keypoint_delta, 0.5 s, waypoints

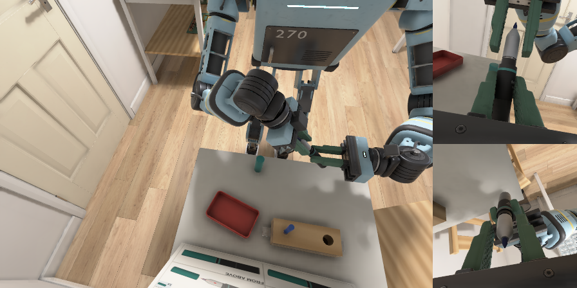R 196 466 282, 65 75 -14, 31 -9 94, 29. L 233 505 275, -98 4 19, 19 1 98, 22. Base. Camera 614, -5 85 53, 100 6 0

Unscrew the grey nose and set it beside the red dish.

R500500500509497527491502472 L500500500496500479504500521
